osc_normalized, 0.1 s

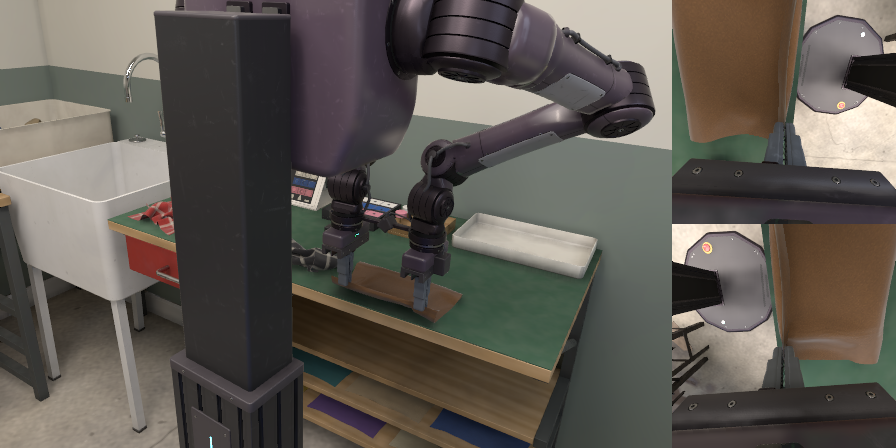R 288 -94 863, 0 0 -100, 100 4 0, 2. L 281 81 861, 0 0 -100, -100 -5 0, 2. Base. Camera -565 -488 1404, 76 53 -38, 58 -81 2

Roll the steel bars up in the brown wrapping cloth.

[0.000, 0.000, 0.000, 0.000, 0.000, 0.000, 1.00, 0.000, 0.000, 0.000, 0.000, 0.000, 0.000, 0.92, 0.000, 0.000, 0.000]
